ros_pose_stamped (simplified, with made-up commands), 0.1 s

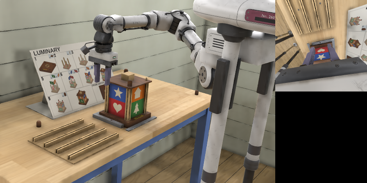R 616 214 1034, -1 0 -100, 99 12 -1, 42. Base. Camera -470 1175 1509, 64 -69 -33, -71 -70 7
pose: {position: {x: 0.6157, y: 0.2143, z: 1.0343}, orientation: {x: -0.662, y: -0.750, z: 0.003, w: 0.001}}
gripper: {position: 0.0418}
base: {forward: 0.0000, left: 0.0000, turn_left: 0.000}

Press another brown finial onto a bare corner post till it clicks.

pose: {position: {x: 0.6445, y: 0.2543, z: 1.0073}, orientation: {x: -0.662, y: -0.750, z: -0.002, w: 0.000}}
base: {forward: 0.0001, left: -0.0002, turn_left: 0.000}
